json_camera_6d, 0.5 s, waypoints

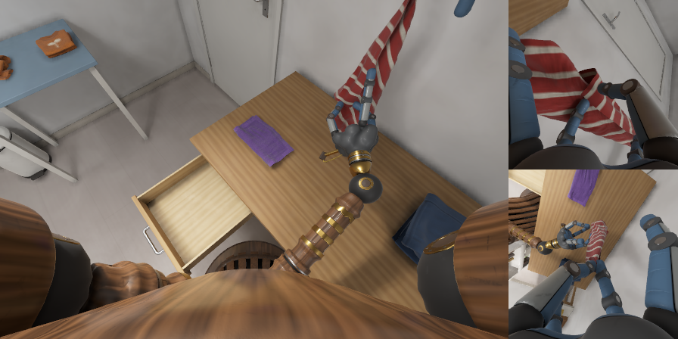R 316 -374 419, 0 46 89, 93 -34 17, 0, tips 0 -2 177, 115 0 177, 10 7 182, -116 0 177. L 307 -205 701, 3 -91 42, -100 -2 2, 30, tips 0 25 179, 145 0 159, 0 -24 179, -146 0 158. Base. Head 0 63. Camera 1592, 0 -45 -89
{"right": {"position": [0.316, -0.374, 0.419], "rotation": [-0.379, -0.823, 0.422, 0.925, -0.337, 0.173], "gripper": 0.000, "thumb": [0.000, -0.002, 0.177], "index": [0.115, 0.000, 0.177], "middle": [0.010, 0.007, 0.182], "ring": [-0.116, 0.000, 0.177]}, "left": {"position": [0.307, -0.205, 0.701], "rotation": [0.005, 0.423, 0.906, -1.000, -0.022, 0.016], "gripper": 0.030, "thumb": [0.000, 0.025, 0.179], "index": [0.145, 0.000, 0.159], "middle": [0.000, -0.024, 0.179], "ring": [-0.146, 0.000, 0.158]}, "base": [0.000, 0.000, 0.000], "head": [0.002, 1.100]}

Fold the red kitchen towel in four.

{"right": {"position": [0.316, -0.375, 0.418], "rotation": [-0.388, -0.821, 0.419, 0.921, -0.346, 0.176], "gripper": 0.000, "thumb": [0.000, 0.030, 0.149], "index": [0.116, 0.000, 0.177], "middle": [0.000, -0.052, 0.130], "ring": [-0.116, 0.000, 0.177]}, "left": {"position": [0.307, -0.205, 0.701], "rotation": [-0.003, 0.422, 0.907, -1.000, -0.026, 0.009], "gripper": 0.029, "thumb": [0.000, 0.024, 0.179], "index": [0.146, 0.000, 0.157], "middle": [0.000, -0.025, 0.179], "ring": [-0.146, 0.000, 0.157]}, "base": [0.000, 0.000, 0.000], "head": [0.004, 1.099]}
